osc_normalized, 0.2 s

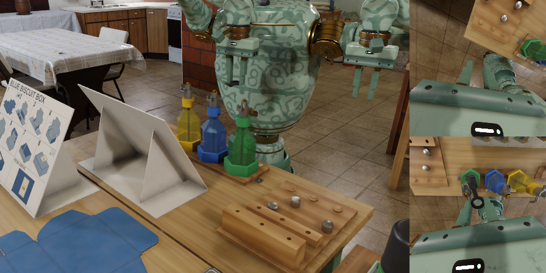R 428 69 300, -1 -1 -100, 3 -100 1, 29. L 391 411 308, 1 0 -100, -1 -100 0, 25. Base. Camera 1355 536 590, -77 -48 -42, -53 85 1

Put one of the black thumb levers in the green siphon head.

[0.017, 0.131, -0.056, 0.006, 0.002, -0.178, 1.00, 0.001, 0.002, -0.001, 0.000, 0.000, 0.000, 0.55, 0.000, 0.000, 0.000]
